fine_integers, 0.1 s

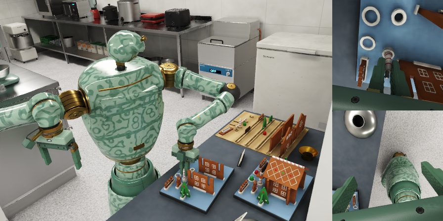R 360 -361 322, 0 0 -100, -76 -65 0, 110. L 401 92 68, 6 -16 -98, 92 40 -1, 11. Base. Camera 1183 -416 871, -77 44 -47, 53 84 -9
36048,-36076,32201,28532,-13126,21,11000,40145,9173,6841,16365,25092,-1501,1092,0,0,0

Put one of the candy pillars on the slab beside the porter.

36046,-36062,32204,28531,-13125,22,11000,40044,9164,6296,16366,25095,-1504,876,2,11,-3
